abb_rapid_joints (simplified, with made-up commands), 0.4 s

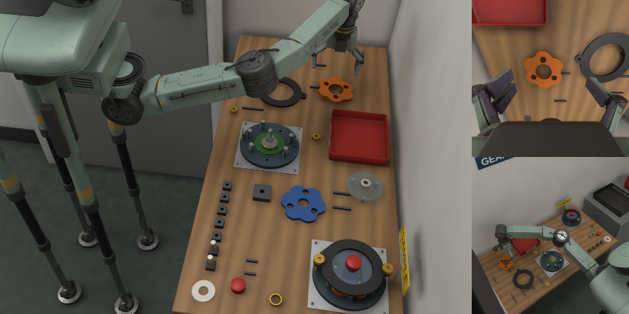R joints 0 106 -90 56 -76 99 -32, 788 318 122, -1 0 -100, -100 0 1, 120. Torso joints 592. Base. Camera 666 -957 1140, -10 65 -76, 99 15 0
MoveAbsJ [-0.3,105.8,-90.5,56.3,-76.0,98.8,-32.1], v10, fine, tool0;
g_MoveTo 119.5;
Set_torso [592.0];
Set_base [0.0,0.0,0.0];

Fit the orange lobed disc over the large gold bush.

MoveAbsJ [-7.2,101.9,-93.4,46.6,-79.1,95.7,-35.7], v150, fine, tool0;
Set_base [-0.1,-0.2,0.0];
